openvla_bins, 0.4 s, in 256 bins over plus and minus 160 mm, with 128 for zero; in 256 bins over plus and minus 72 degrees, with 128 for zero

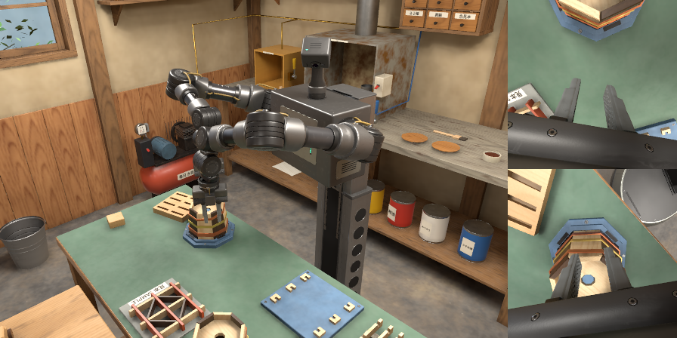R -161 78 1550, 5 88 47, 99 -10 8, 32. L -139 166 1363, 4 89 45, 99 -8 7, 32. Base. Camera 920, -3 -89 -45

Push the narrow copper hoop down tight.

122 126 133 128 141 136 74 103 114 166 128 139 134 75 128 128 128
